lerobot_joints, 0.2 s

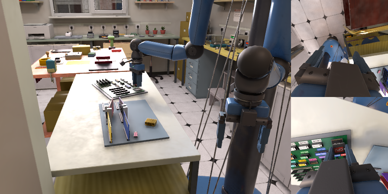R joints 45 -2 100 0 -97 126, 324 -456 55, 0 0 -100, -17 99 0, 37. L joints 29 -6 118 0 -111 25, 354 365 134, 1 1 -100, 81 -59 1, 94. Torso joints 824. Base. Camera 797 744 477, -37 -85 -37, -92 40 0
{"right_j1.pos": 44.7, "right_j2.pos": -2.3, "right_j3.pos": 99.6, "right_j4.pos": 0.1, "right_j5.pos": -97.3, "right_j6.pos": 125.7, "right_grip.pos": 39, "left_j1.pos": 28.6, "left_j2.pos": -5.9, "left_j3.pos": 117.7, "left_j4.pos": 0.0, "left_j5.pos": -110.9, "left_j6.pos": 25.4, "left_grip.pos": 100, "t1.pos": 824.3, "forward.pos": 0.0, "left.pos": 0.0, "turn_left.pos": 0.0}

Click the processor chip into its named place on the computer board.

{"right_j1.pos": 45.7, "right_j2.pos": -1.9, "right_j3.pos": 98.1, "right_j4.pos": 0.0, "right_j5.pos": -96.2, "right_j6.pos": 126.7, "right_grip.pos": 1, "left_j1.pos": 28.6, "left_j2.pos": -5.9, "left_j3.pos": 117.7, "left_j4.pos": 0.0, "left_j5.pos": -110.9, "left_j6.pos": 25.3, "left_grip.pos": 100, "t1.pos": 824.3, "forward.pos": 0.0, "left.pos": 0.0, "turn_left.pos": 0.0}
